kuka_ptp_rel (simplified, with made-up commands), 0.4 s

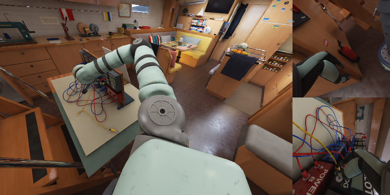R joints 96 86 -108 101 77 -92 87, 488 -524 1024, -27 -57 -78, 90 -44 0, 3, tips 11 28 104, 14 48 106, 6 38 54. L joints -27 31 -24 74 8 3 14, 131 338 538, 0 0 -100, -99 17 0, 13, tips 13 -21 105, 13 -57 105, 5 -37 62. Torso joints 281. Base. Head -72 40. Camera 62 -81 1416, 17 -73 -66, -95 -30 8

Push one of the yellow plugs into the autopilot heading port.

R: PTP_REL {A1 -0.48, A2 1.77, A3 0.20, A4 0.00, A5 -0.67, A6 1.71, A7 -1.41}
R: GRIP(0.0)
